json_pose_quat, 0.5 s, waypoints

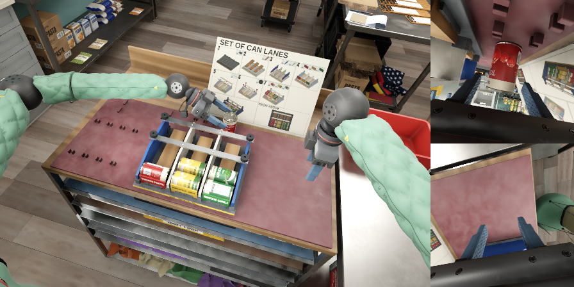R 708 -339 194, 0 0 -100, -97 -23 0, 56. L 863 -10 82, 23 -86 -46, 97 25 0, 75. Camera 190 -282 756, 60 27 -75, 48 -87 7
{"right": {"position": [0.708, -0.339, 0.194], "rotation": [0.000, 0.784, -0.621, -0.001], "gripper": 0.056}, "left": {"position": [0.863, -0.010, 0.082], "rotation": [0.412, 0.521, 0.676, -0.318], "gripper": 0.075}}

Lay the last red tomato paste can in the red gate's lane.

{"right": {"position": [0.707, -0.339, 0.194]}, "left": {"position": [0.864, -0.018, 0.051], "rotation": [0.412, 0.520, 0.677, -0.318]}}
